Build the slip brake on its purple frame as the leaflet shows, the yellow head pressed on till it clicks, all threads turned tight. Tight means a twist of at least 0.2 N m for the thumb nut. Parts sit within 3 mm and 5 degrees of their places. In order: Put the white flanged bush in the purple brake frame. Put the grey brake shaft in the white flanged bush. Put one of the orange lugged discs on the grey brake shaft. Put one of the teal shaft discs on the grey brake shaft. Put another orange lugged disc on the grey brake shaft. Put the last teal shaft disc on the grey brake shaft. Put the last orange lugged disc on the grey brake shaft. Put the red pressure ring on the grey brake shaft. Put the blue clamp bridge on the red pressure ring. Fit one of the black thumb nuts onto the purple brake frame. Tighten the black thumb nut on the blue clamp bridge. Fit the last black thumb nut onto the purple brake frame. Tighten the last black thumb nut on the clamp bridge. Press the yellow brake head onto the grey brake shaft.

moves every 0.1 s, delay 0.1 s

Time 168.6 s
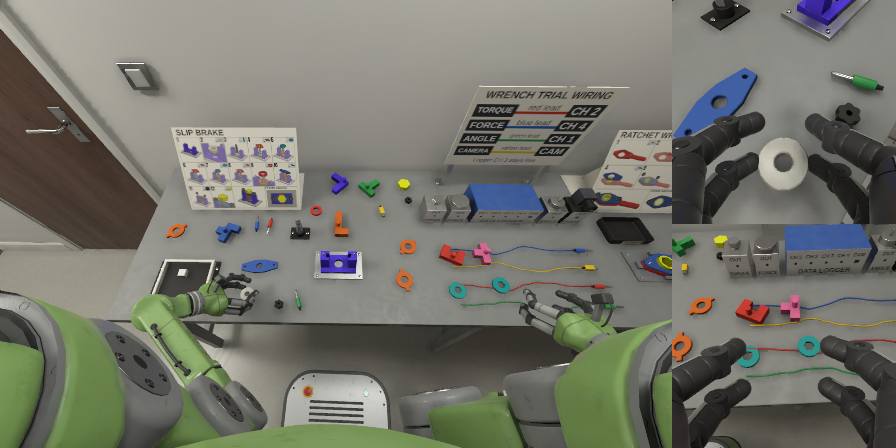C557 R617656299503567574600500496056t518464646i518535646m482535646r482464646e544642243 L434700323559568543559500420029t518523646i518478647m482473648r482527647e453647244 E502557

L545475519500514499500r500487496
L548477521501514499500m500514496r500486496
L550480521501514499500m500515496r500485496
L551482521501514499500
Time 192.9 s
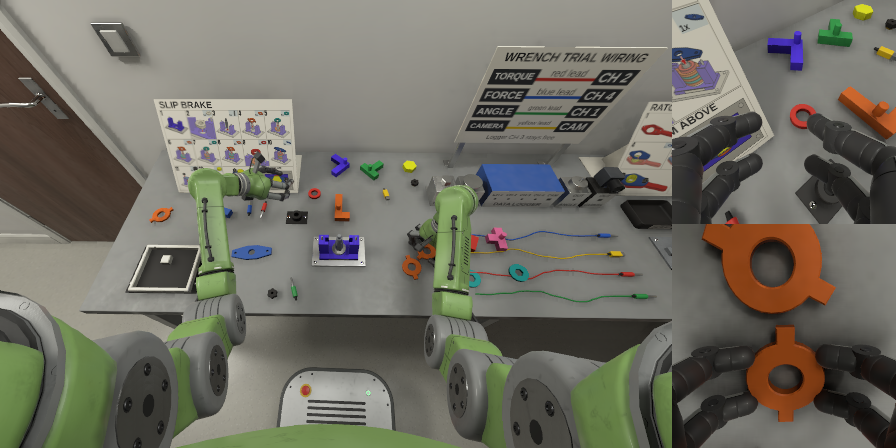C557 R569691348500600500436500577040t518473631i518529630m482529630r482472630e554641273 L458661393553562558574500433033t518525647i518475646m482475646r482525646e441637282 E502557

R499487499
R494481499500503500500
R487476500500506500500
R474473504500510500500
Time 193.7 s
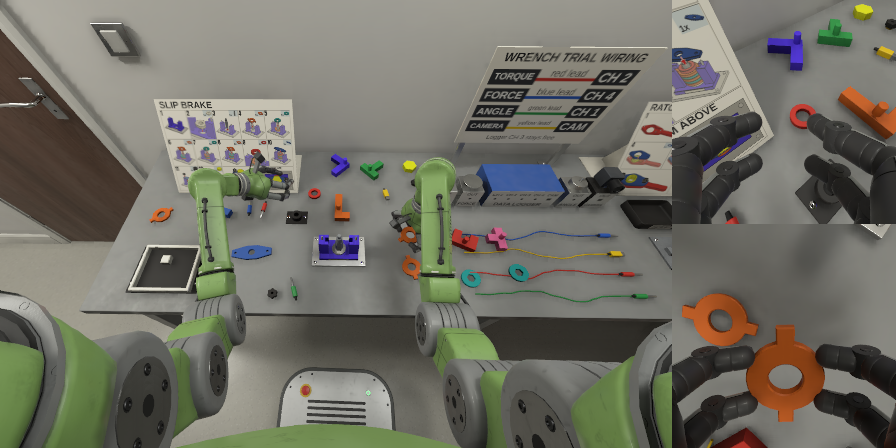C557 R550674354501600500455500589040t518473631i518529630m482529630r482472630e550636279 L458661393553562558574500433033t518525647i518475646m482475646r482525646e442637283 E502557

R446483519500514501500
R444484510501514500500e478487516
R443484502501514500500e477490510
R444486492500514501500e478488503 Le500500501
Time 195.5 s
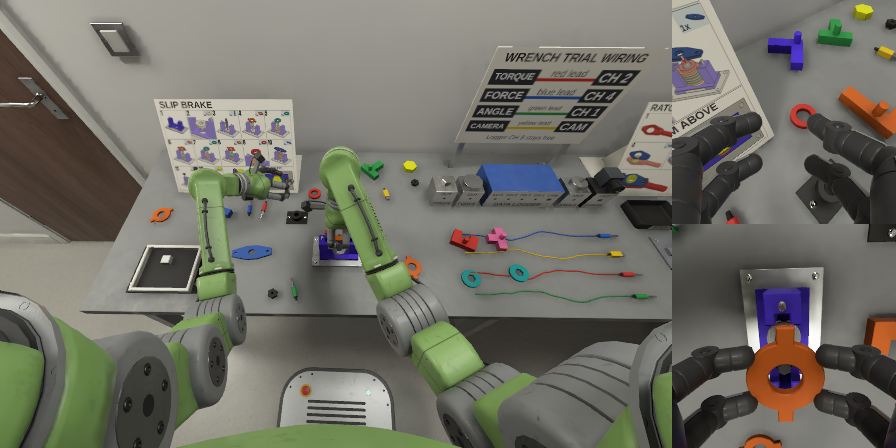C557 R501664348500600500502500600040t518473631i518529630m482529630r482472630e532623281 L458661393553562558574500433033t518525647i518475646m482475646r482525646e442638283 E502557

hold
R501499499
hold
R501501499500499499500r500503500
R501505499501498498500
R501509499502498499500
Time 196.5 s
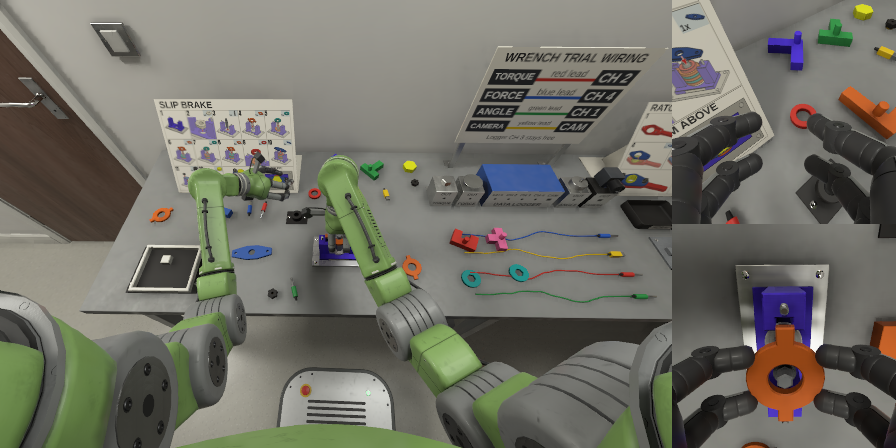C557 R501670348501600502500498600040t518473631i518529630m482529630r482472630e532627279 L458661393553562558574500433033t518525647i518475646m482475646r482525646e442638283 E502557

R501514499
R501515499
R501516499
R501515499
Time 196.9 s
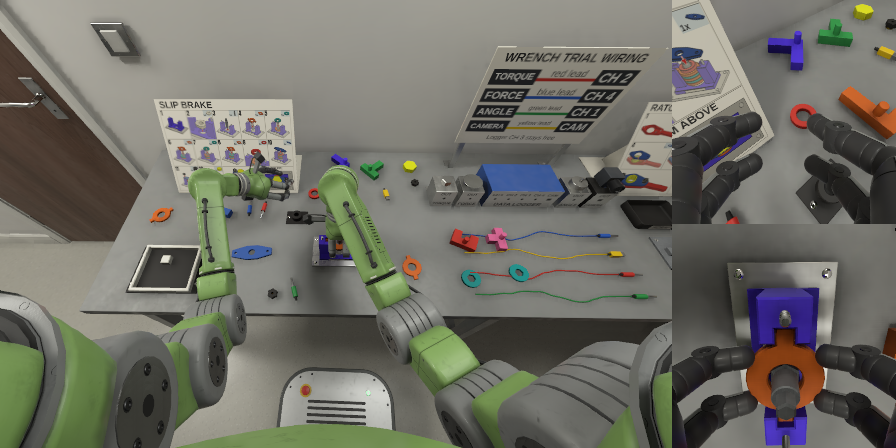C557 R501677348501600502500498600040t518473631i518529630m482529630r482472630e532629278 L458661393553562558574500433033t518525647i518475646m482475646r482525646e442638283 E502557

R501514499
R501513499
R501509499
R500505498t500502499i500497499m500497499r500502499
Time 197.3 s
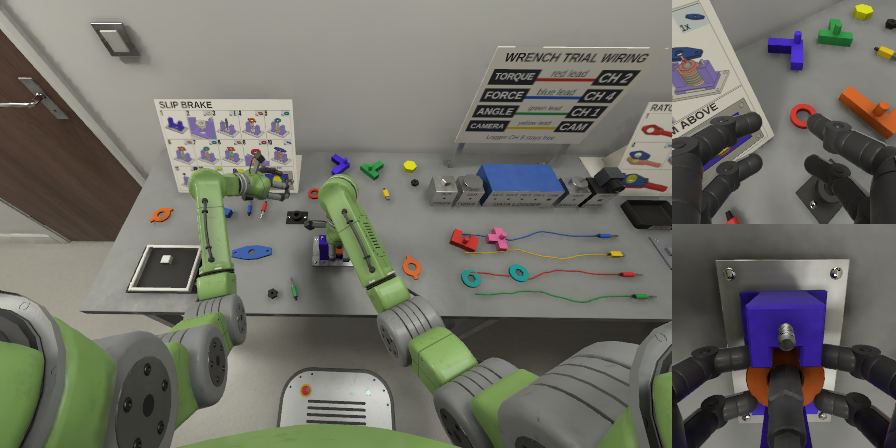C557 R501683348501600502500498600040t518473631i518529630m482529630r482472630e533631278 L458661393553562558574500433033t518525647i518475646m482475646r482525646e442638283 E502557

Rt500501500i500499500m500499500r500501500
R501500499t500499500i500501500m500501500r500499500
Rt500498500i500502500m500502500r500498500
Rt500498500i500502501m500502501r500497500
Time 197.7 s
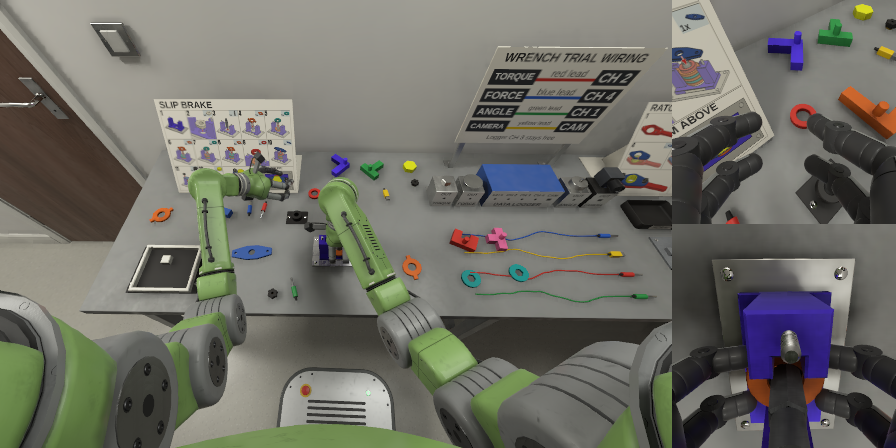C557 R501685348501600502500498600043t518472631i518530630m482531631r482471630e533632277 L458661393553562558574500433033t518525647i518475646m482475646r482525646e442638283 E502557

Rt500497500i500503502m500503502r500497500
Rt500497501i500503503m500503503r500497501
Rt500497502i500501501m500501501r500497502
Rr500498502
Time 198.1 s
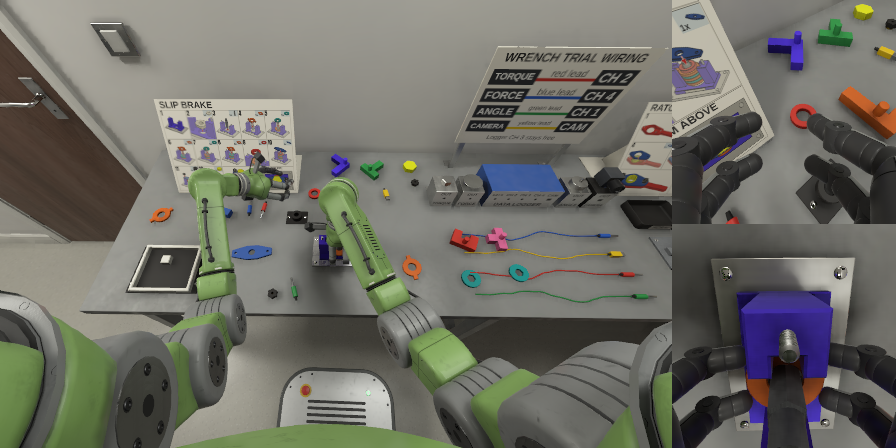C557 R501685348501600502500498600050t518468632i518534633m482534633r482468631e533632277 L458661393553562558574500433033t518525647i518475646m482475646r482525646e442638283 E502557

hold
Rt500499500
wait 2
R500490499
R500479499
R501468499
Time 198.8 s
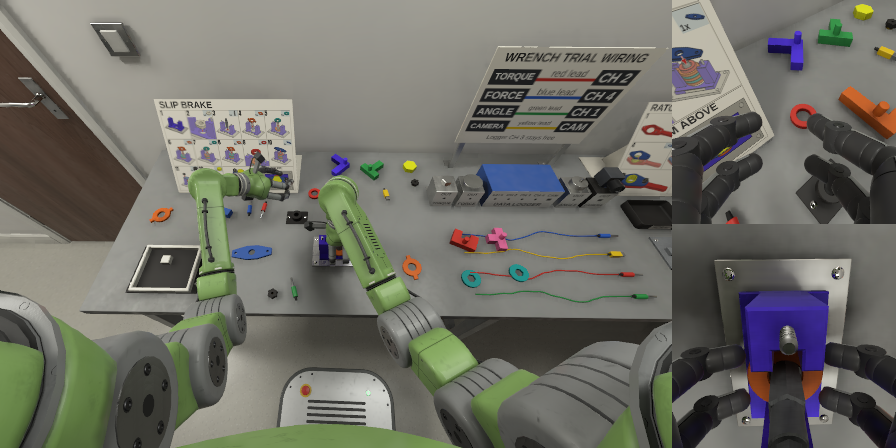C557 R501682348501600502500498600051t518467633i518533632m482533633r482466633e533631277 L458661393553562558574500433033t518525647i518475646m482475646r482525646e442638282 E502557

R501462500
R498462506
R494466514
R489468526499501500500e486476530
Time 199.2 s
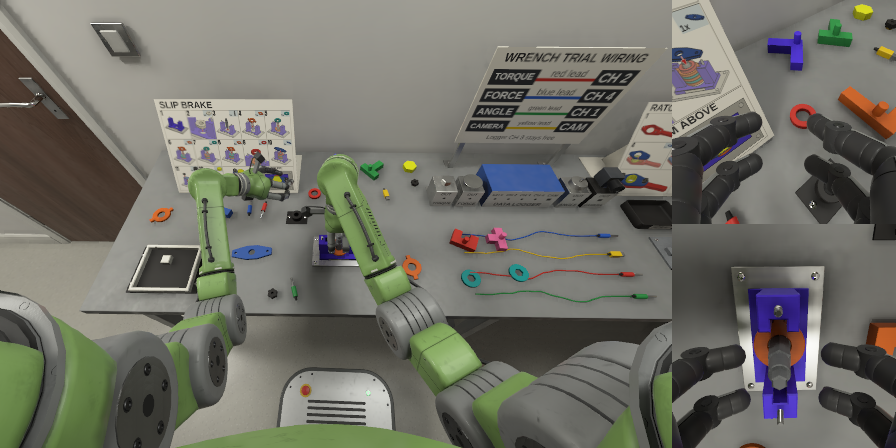C557 R500667350501600502500498600051t518467633i518533632m482533633r482466633e531626280 L458661393553562558574500433033t518525647i518475646m482475646r482525646e442638283 E502557

R486466536m500500499r500501499e483470538
R487462542500502500500e483463542
R490458543e485458543 Le500499501
R497456543501502500500e489455540
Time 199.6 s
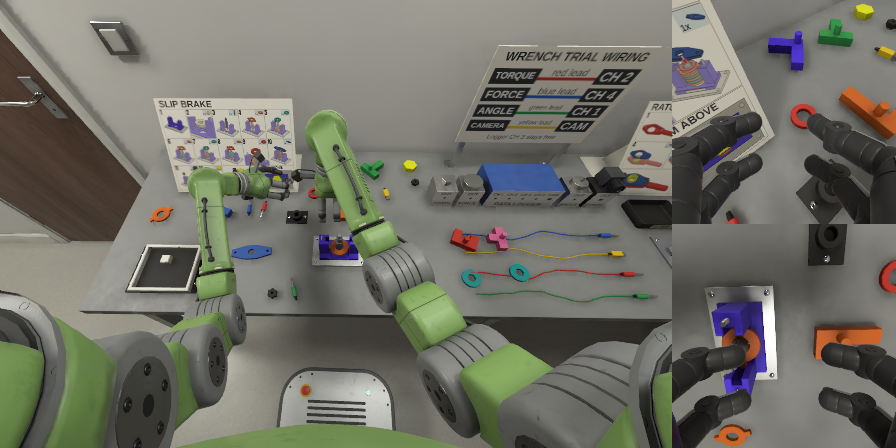C557 R495651366501600501502499600051t518467633i518533632m482533632r482467632e525612295 L458661393553562558574500433033t518525647i518475646m482475646r482525646e442638282 E502557

R506454542501502500500e495454538 Le500498501
R521457538501502501500
R534462535501502501500
R546471530501502500500
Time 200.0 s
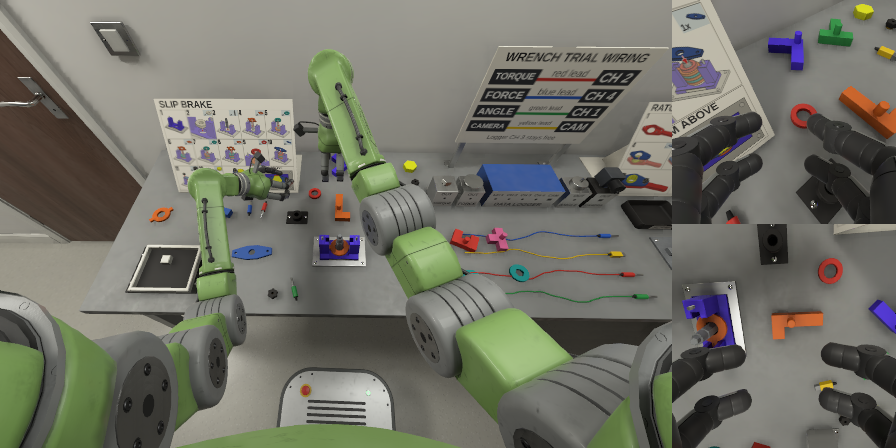C557 R500633384501600500505499600051t518467633i518533632m482533632r482467632e523592311 L458661393553562558574500433033t518525647i518475646m482475646r482525646e442638282 E502557

R554478524501502500500
R559487518501502500500
R562493513501502500500
R563498508e532502508 Le500498502
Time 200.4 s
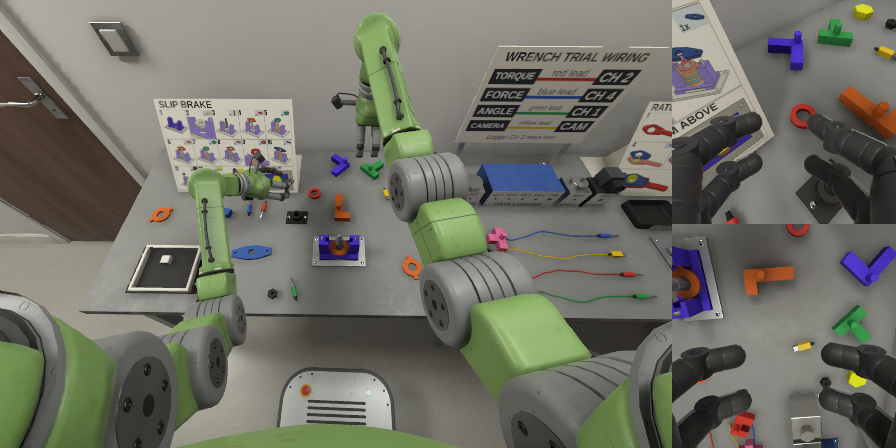C557 R523626394501600501508499600051t518467633i518533632m482533632r482467632e533582319 L458661393553562558574500433033t518525647i518475646m482475646r482525646e442638282 E502557

R563500504500502500500e532503506
R564503500500502500500e532504502
R563505496e532507499
R563506492500501500500e532510498 Le500500502
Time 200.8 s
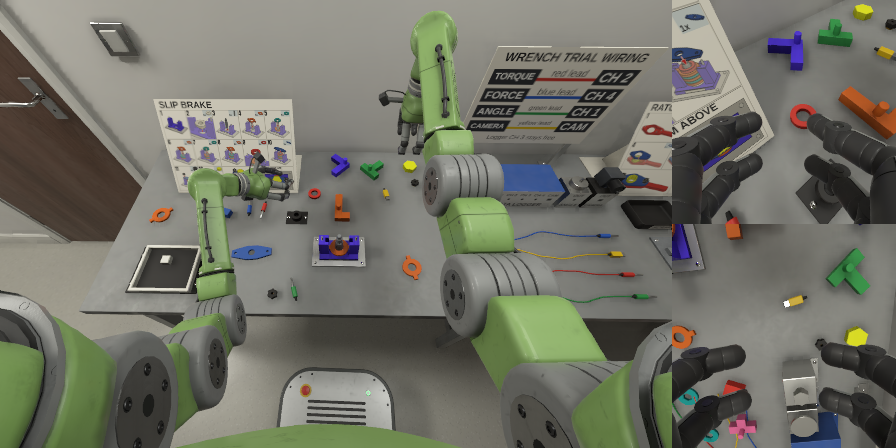C557 R550627396501600501510499599051t518467633i518533632m482533632r482467632e547583321 L458661393553562558574500433033t518525647i518475646m482475646r482525646e442638282 E502557

R561507489500502500500
R560510485500502499500
R560513482500502499500
R558515478500502500500
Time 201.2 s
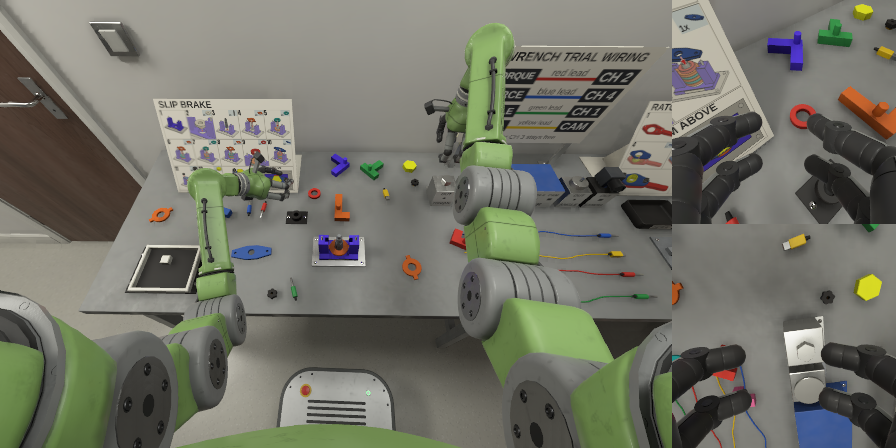C557 R576631392501600501513499599051t518467633i518533632m482533632r482467632e561588319 L458661393553562558574500433033t518525647i518475646m482475646r482525646e441638282 E502557

R555517474
R550521470500502500500
R546524466
R538528460500502499500e515534475 Le500498502
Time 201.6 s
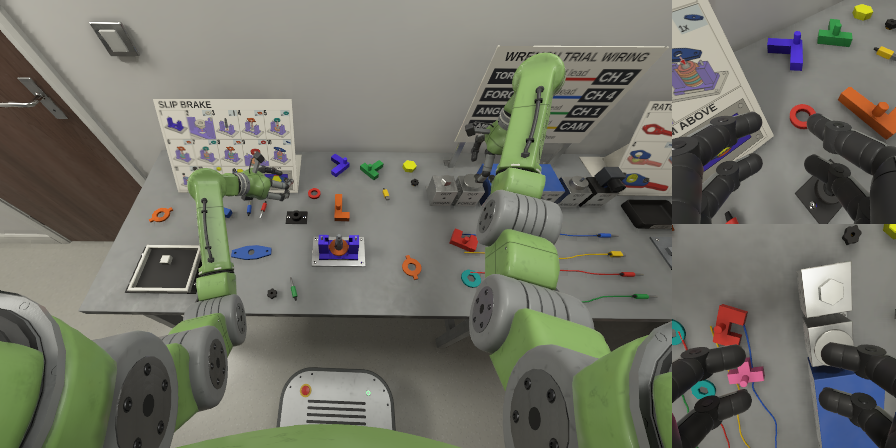C557 R600639381500600501515499599051t518467633i518533632m482533632r482467632e573596312 L458661393553562558574500433033t518525647i518475646m482475646r482525646e441638282 E502557

R529532456499502499500e509538470
R518536453499502500500e502539466
R508537451e495539463
R498536449499502500500e488539460
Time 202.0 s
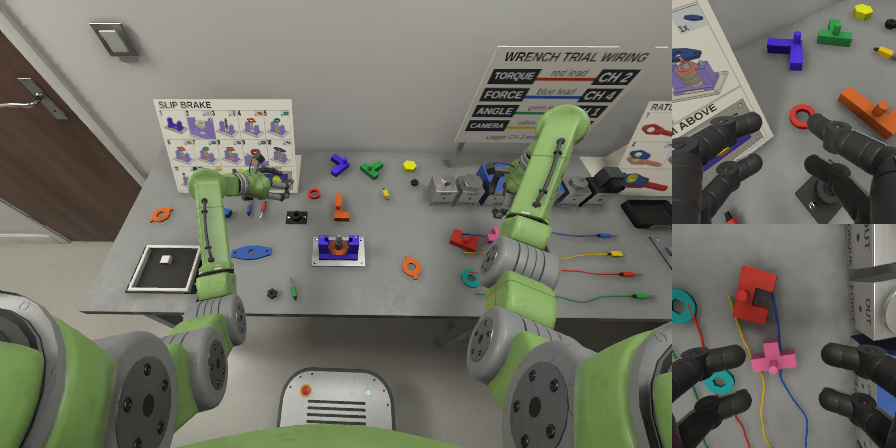C557 R611654362500600501518499598051t518467633i518533632m482533632r482467632e577612298 L458661393553562558574500433033t518525647i518475646m482475646r482525646e441638282 E502557

R489535449
R482533450499501500500
R479531452499501500500
R480526459
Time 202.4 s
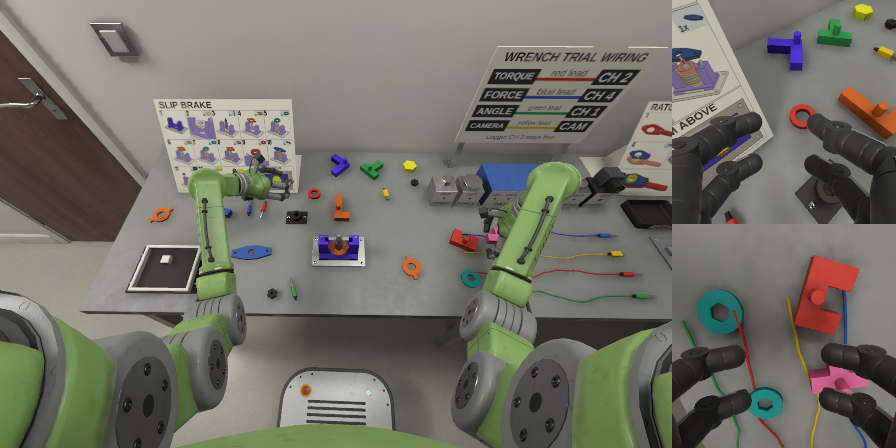C557 R606669341500600501520499598051t518467633i518533632m482533632r482467632e570629279 L458661393553562558574500433033t518525647i518475646m482475646r482525646e441638282 E502557

R482522466499501500500
R484517473
R487514478
R493507487
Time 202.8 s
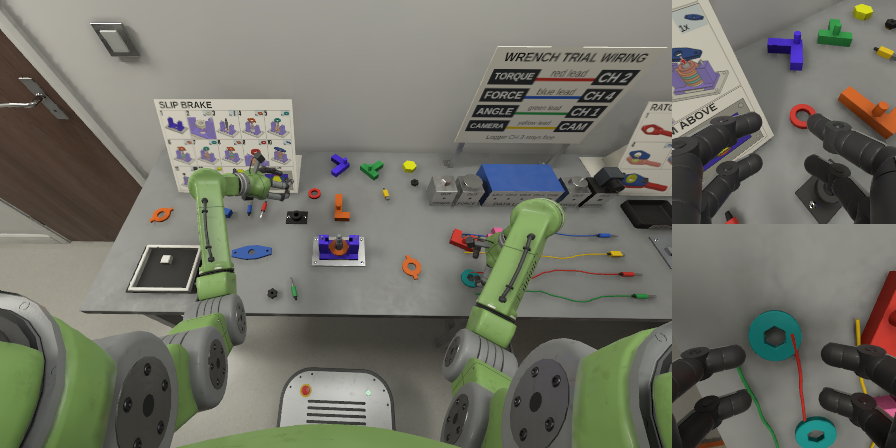C557 R599678327501600501521499598051t518467633i518533632m482533632r482467632e561637264 L458661393553562558574500433033t518525647i518475646m482475646r482525646e441638283 E502557

hold
R500500500
R500500500
R499501500500501500500
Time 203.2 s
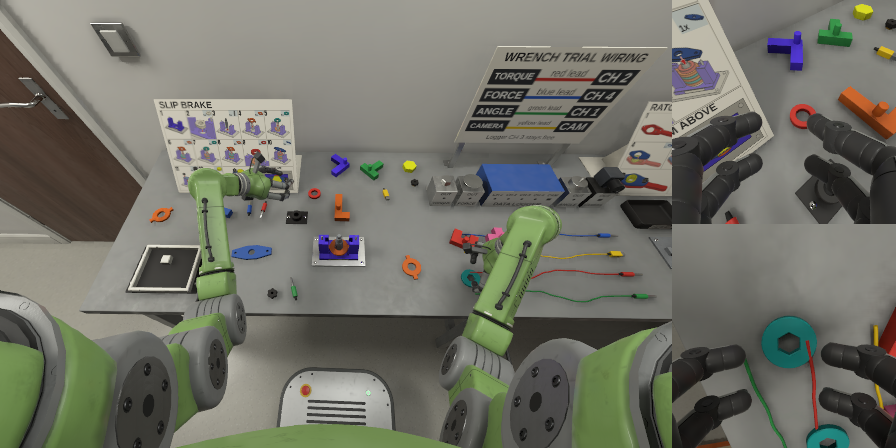C557 R598679325501600500521500598051t518467633i518533632m482533632r482467632e559638261 L458661393553562558574500433033t518525647i518475646m482475646r482525646e441638283 E502557

R498506502
R497512504500500501500
R497518503
R498521502
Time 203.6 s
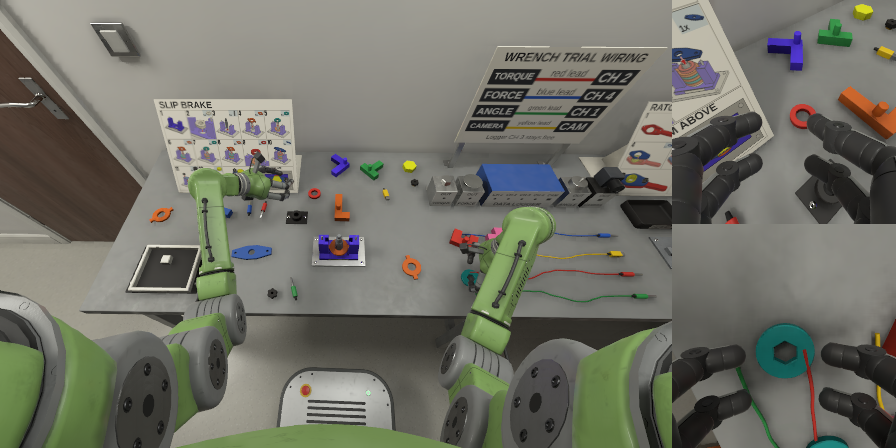C557 R597683326500600500522500598051t518467633i518533632m482533632r482467632e559638262 L458661393553562558574500433033t518525647i518475646m482475646r482525646e441638283 E502557

R499518500
R499513499
R499509499
R500506499
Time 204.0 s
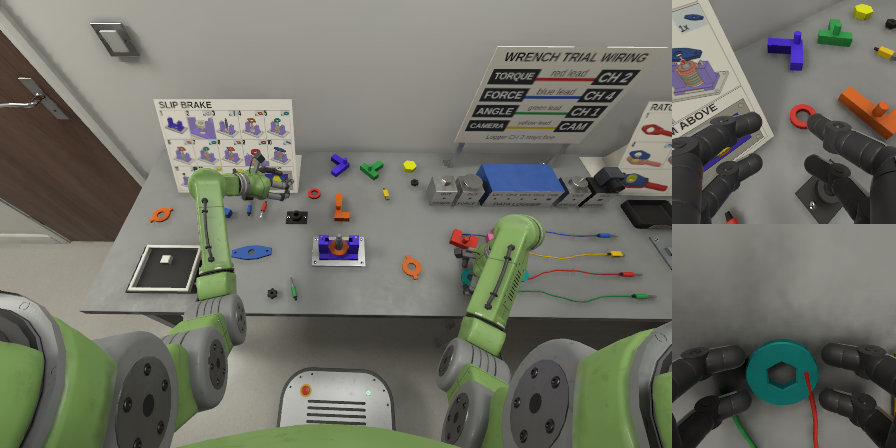C557 R596691327500600500522500598051t518467633i518533632m482533632r482467632e559640261 L458661393553562558574500433033t518525647i518475646m482475646r482525646e441638283 E502557

R500504499
Rt500501500
Rt500505499i500495499m500494499r500505499
hold
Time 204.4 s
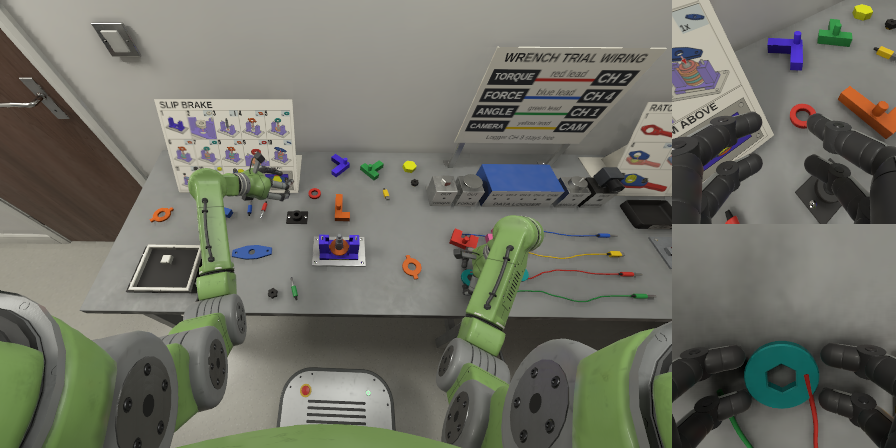C557 R597691327500600500522500598050t518467632i518533632m482533631r482468631e559640261 L458661393553562558574500433033t518525647i518475646m482475646r482525646e442638283 E502557

Rt500504499
Rt500503500i500495500m500495500r500505500
Rt500504500i500495500m500495500
Rt500503499i500498499m500498499r500502499
Rt500504498i500495498m500495498r500505498
hold
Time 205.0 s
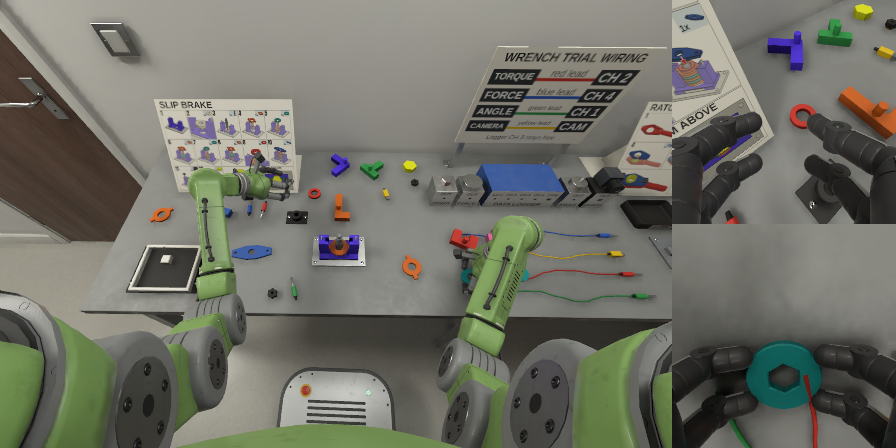C557 R597691327500600500521500598040t518472631i518528631m482527631r482473630e559641261 L458661393553562558574500433033t518525647i518475646m482475646r482525646e442638283 E502557

Rt500504499r500504499
hold
hold
R499498498
R499494498
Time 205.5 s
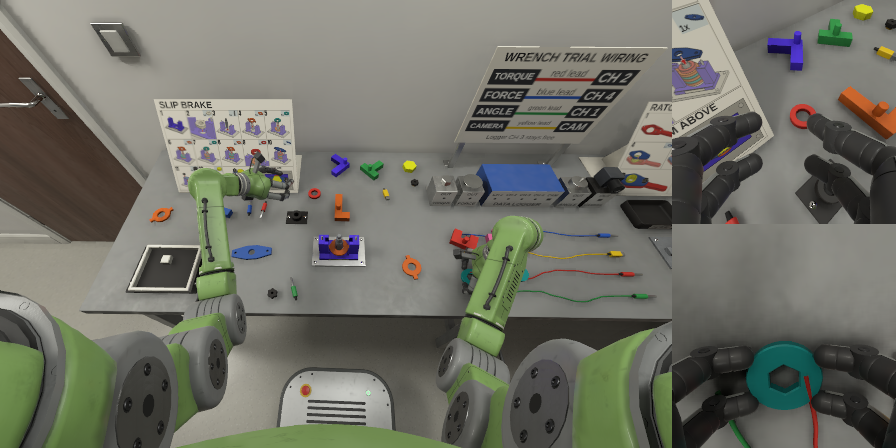C557 R597692327500600500521500598039t519473630i518528630m482527630r482473630e559641261 L458661393553562558574500433033t518525647i518475646m482475646r482525646e441638283 E502557

R500490499
R499488500
R494483500
R486478502500499500500e499497503
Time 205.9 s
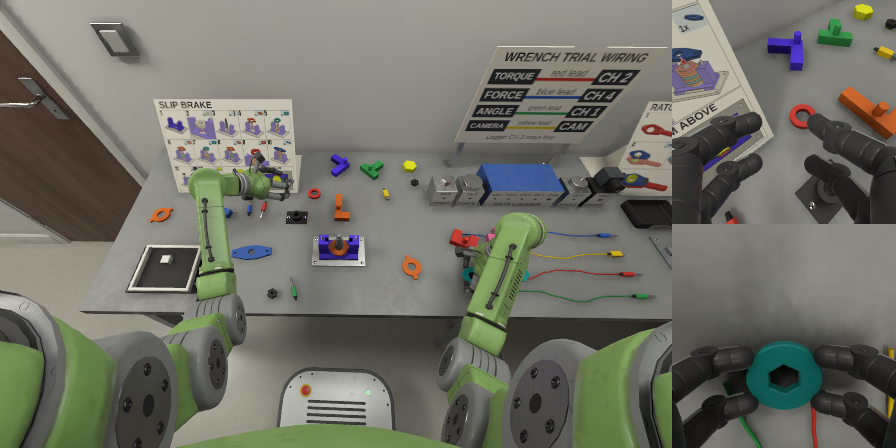C557 R596687327500600500522500598039t519473631i518528630m482527630r482473630e558640261 L458661393553562558574500433033t518525647i518475646m482475646r482525646e441638283 E502557

R473476506500498500500e495497504
R460477510500497500500
R452479516499497501500
R449482521499497501500e491482511 Le500501501
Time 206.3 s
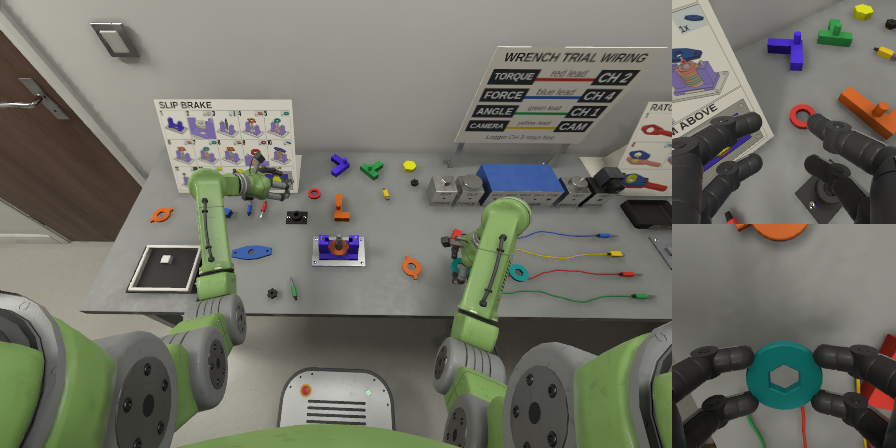C557 R583678330501600500518500598039t519473631i518528630m482527630r482473630e556638261 L458661393553562558574500433033t518525647i518475646m482475646r482525646e441638283 E502557

R450484527500497501500
R450486530500497501500
R449487529500498501500
R448488525500498501500
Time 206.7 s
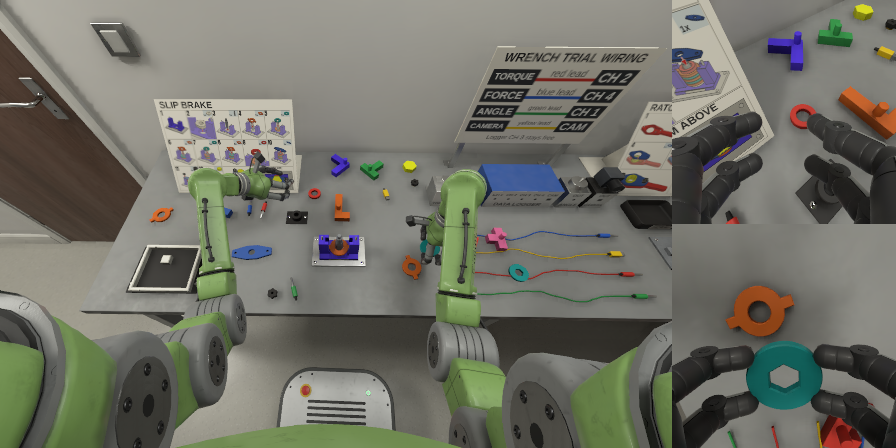C557 R561671342500600499514501599039t519473631i518528630m482527630r482473630e552631268 L458661393553562558574500433033t518525647i518475646m482475646r482525646e441638283 E502557

R445489520501497501500
R443489515501497501500
R443489511501497501500
R443489510501497501500e480491516
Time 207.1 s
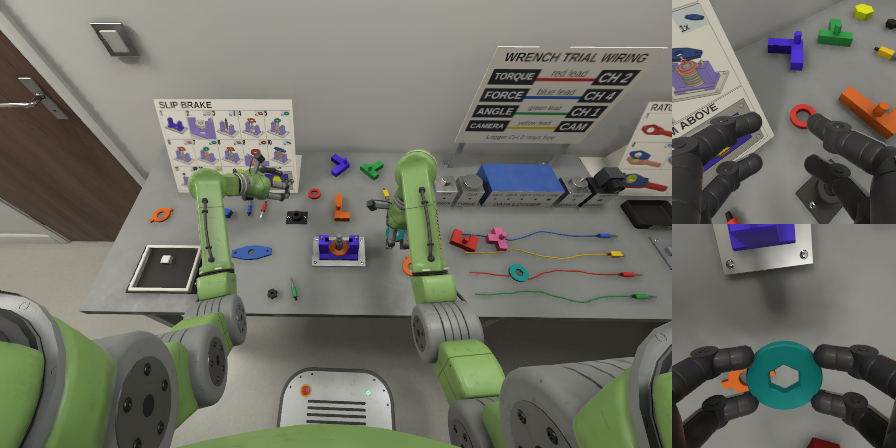C557 R537667351500600499510501599039t519473631i518528630m482527630r482473630e546626276 L458661393553562558574500433033t518525647i518475646m482475646r482525646e442638283 E502557

R442490507500497501500e478491515
R444491502500497501500e478491512
R449493496e480493506
R458496490500498501500e484497501
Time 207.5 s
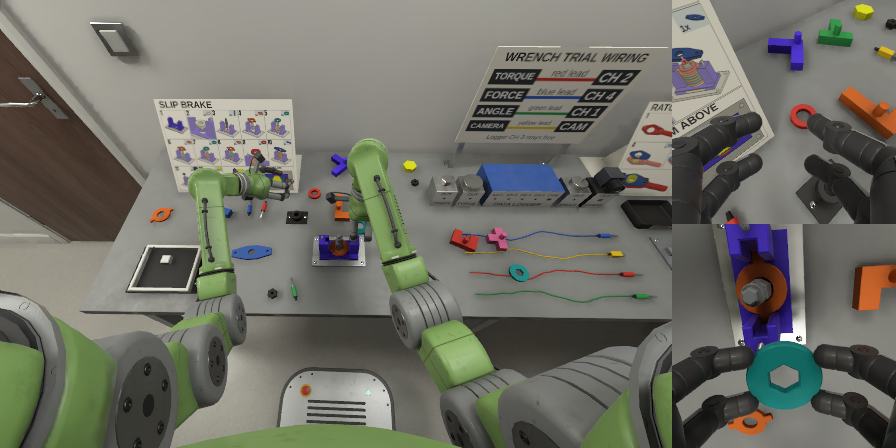C557 R513663353500600499506501600039t519473631i518528630m482527630r482473630e537621282 L458661393553562558574500433033t518525647i518475646m482475646r482525646e442638282 E502557

R472500489500498501500
R484504490500498501500
R493504494
hold
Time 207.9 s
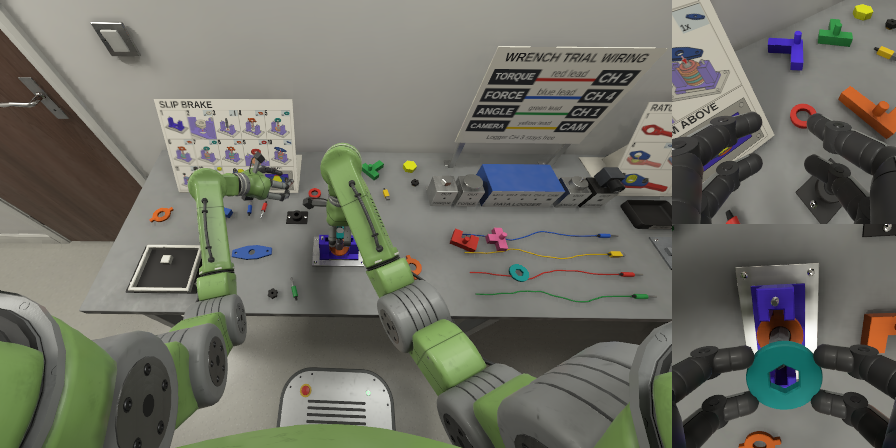C557 R501663349500600499504501600039t519473631i518528630m482527630r482473630e532621282 L458661393553562558574500433033t518525647i518475646m482475646r482525646e442638283 E502557

R501500499
hold
R501500498501500500500
R501504497501501500500
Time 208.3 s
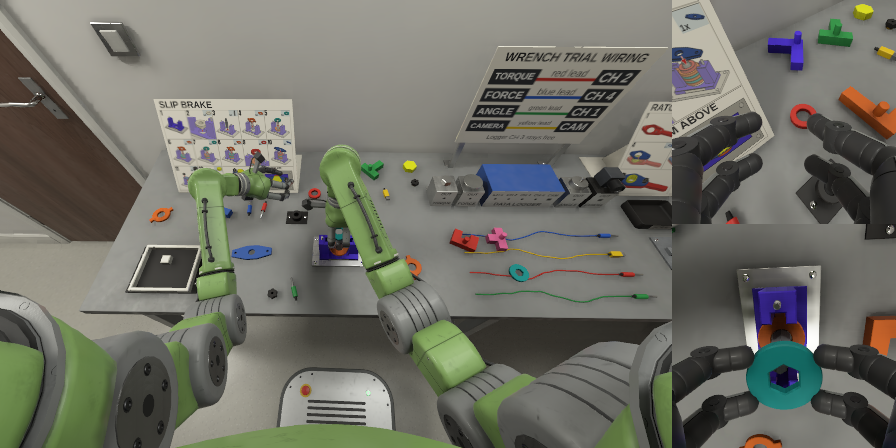C557 R501664349500600500504500600039t519473631i518528630m482527630r482473630e532621281 L458661393553562558574500433033t518525647i518475646m482475646r482525646e442638283 E502557

R501510496501502499500
R501513497501502499500
R501515498
R501516499
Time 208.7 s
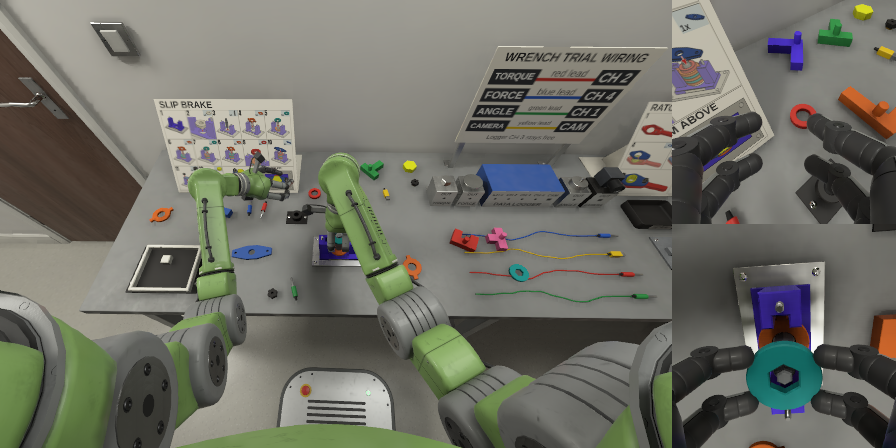C557 R501669348501600501506499600039t519473631i518528630m482527630r482473630e532624280 L458661393553562558574500433033t518525647i518475646m482475646r482525646e442638283 E502557

R501517499
R501516499
R501516499
R500516499
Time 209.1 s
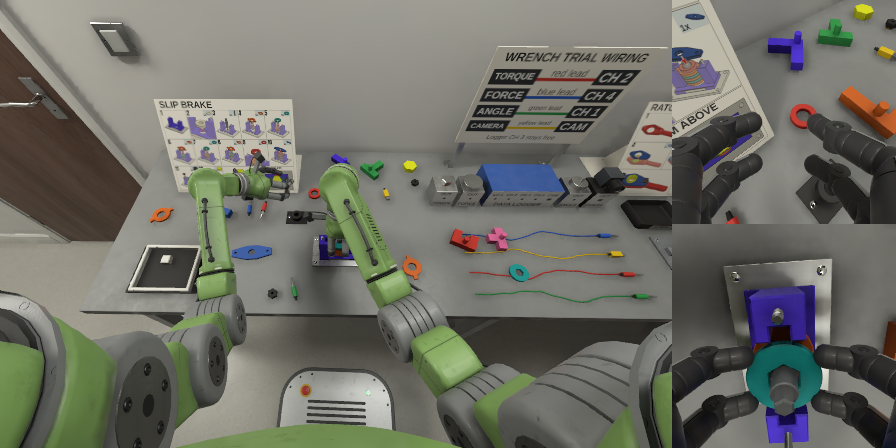C557 R501676348501600501506499600039t519473631i518528630m482527630r482473630e532627279 L458661393553562558574500433033t518525647i518475646m482475646r482525646e442638283 E502557

R500515498
R501511499
R501508499i500497499m500497499r500503499
Rt500501500i500499500m500499500r500501500
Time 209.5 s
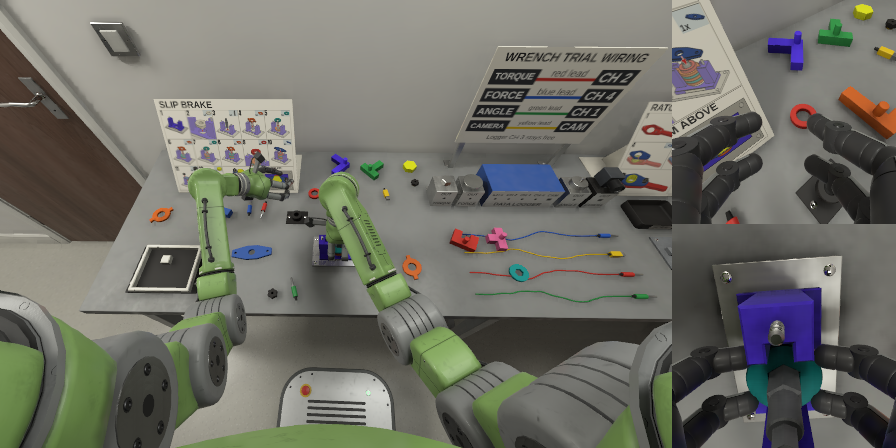C557 R501682349501600501506499600039t519473631i518528630m482527630r482473630e533629278 L458661393553562558574500433033t518525647i518475646m482475646r482525646e442638283 E502557

Rt500499500i500501500m500501500r500499500
Rt500498500i500501500m500501500
Rt500498500i500502500m500502500r500498500
Rt500497500i500502500m500502500r500497500
Rt500496501i500504502m500504501r500496501
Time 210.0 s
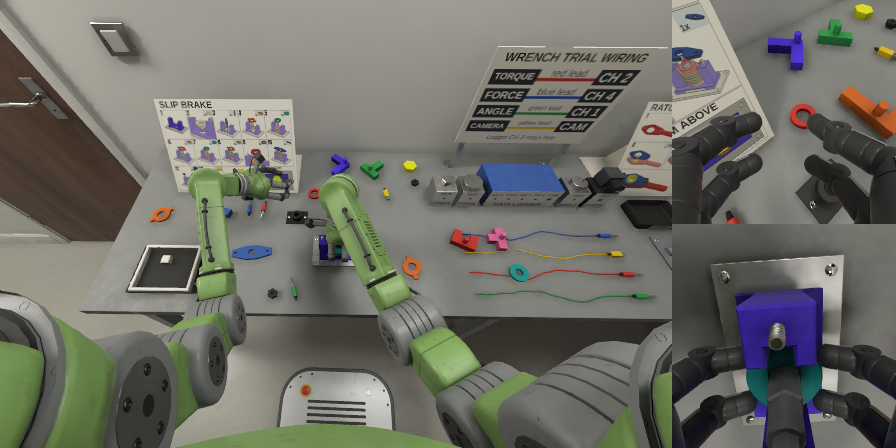C557 R501683348501600501506499600043t519471631i518530630m482529630r482472630e533629278 L458661393553562558574500433033t518525647i518475646m482475646r482525646e442638283 E502557

Ri500502501m500503501
Rt500498501m500502501r500498501
Rr500499501
Ri500501501r500499501
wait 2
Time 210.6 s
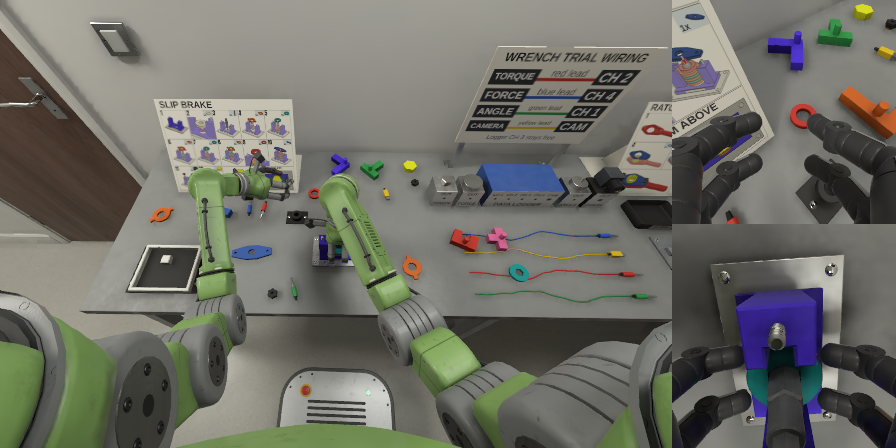C557 R501683348501600501506499600050t519467632i518533632m482532631r482467632e533629278 L458661393553562558574500433033t518525647i518475646m482475646r482525646e442638283 E502557

R501491499
R501481499
R501471499
R501464499500501500500
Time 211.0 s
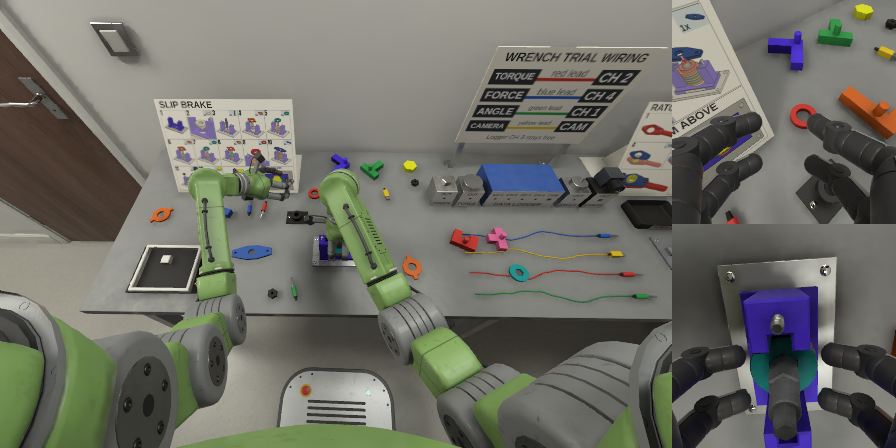C557 R501677348501600501506499600051t519467632i518533632m482532631r482467632e533628278 L458661393553562558574500433033t518525647i518475646m482475646r482525646e442638283 E502557

R502464502500505500500
R506470506499510500500t500500501m500501501e498485511
R517480512499517500500e502489513
R528488516500523500500
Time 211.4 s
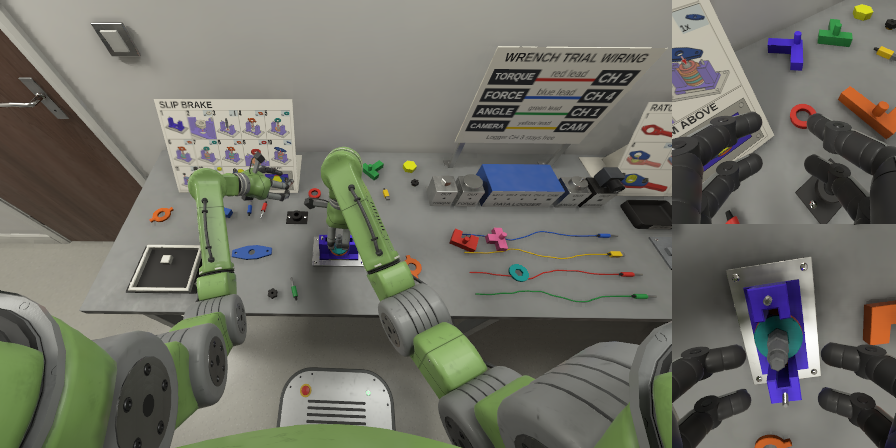C557 R503664351500600501517499599051t519467632i518533632m482533632r482467632e532622281 L458661393553562558574500433033t518525647i518475646m482475646r482525646e442638283 E502557

R537496514500526500500
R544502508500528500500
R549506500500528500500
R551508493500528500500
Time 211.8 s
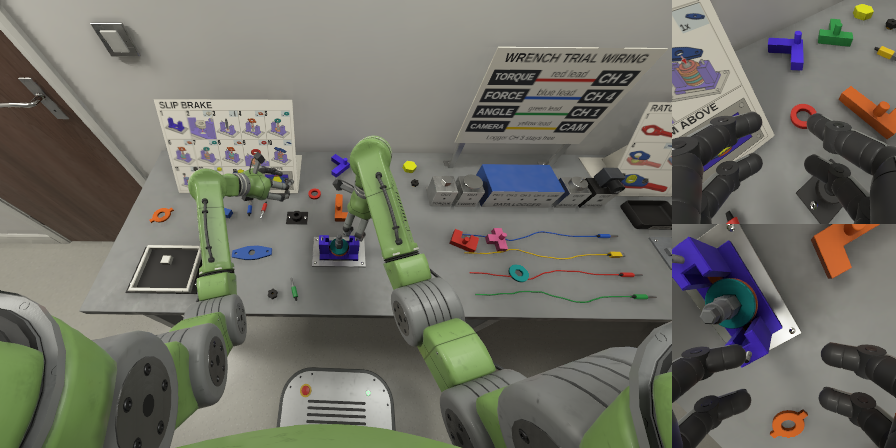C557 R520663356500600500554499584051t519467633i518533632m482533632r482467632e537620283 L458662393553562558574500433033t518525647i518475646m482475646r482525646e442638282 E502557

R551510488500528500500
R551512483500528500500e518511480
R548514474500526500500e516514472
R543516466500525499500e512514465
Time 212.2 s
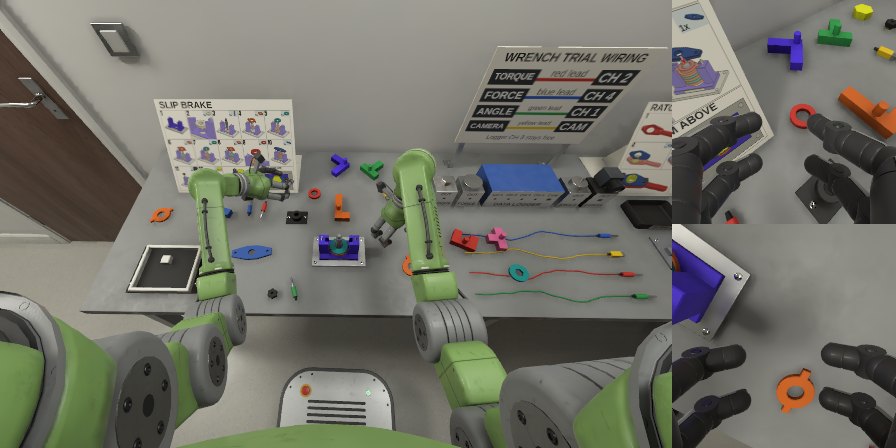C557 R542668350499600500584500555051t519467633i518533632m482533632r482467632e546622276 L458661393553562558574500433033t518525647i518475646m482475646r482525646e441638283 E502557

R534519465500523499500e508513465
R524521469500520500500e505512471
R514520480500515500500
R507516490499510499500
